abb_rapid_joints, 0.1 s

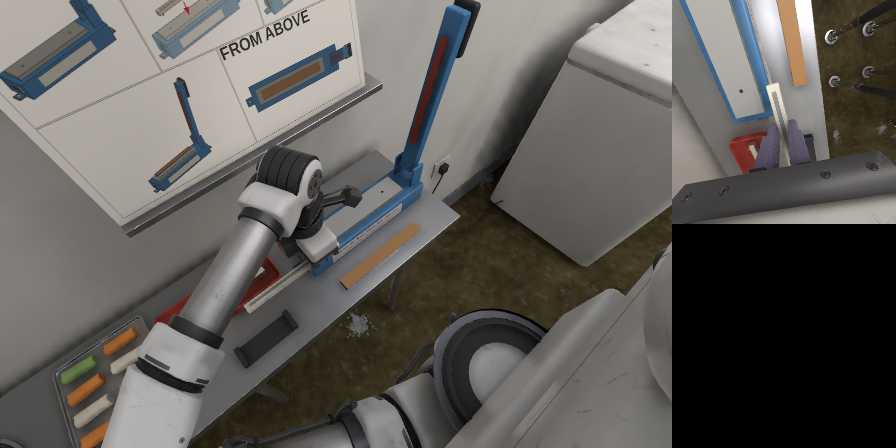R joints -75 104 70 135 66 94 27, 549 24 113, -1 1 -100, -100 0 1, 13. Torso joints 519. Base. Camera 293 134 646, 45 -30 -84, -63 -78 -6
MoveAbsJ [-75.4,103.8,69.7,135.2,65.7,94.4,27.2], vmax, fine, tool0;
g_MoveTo 12.8;
Set_torso [518.8];
Set_base [0.0,0.0,0.0];

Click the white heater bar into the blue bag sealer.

MoveAbsJ [-65.6,106.7,71.9,132.7,65.4,91.5,20.2], vmax, fine, tool0;
g_MoveTo 0.0;
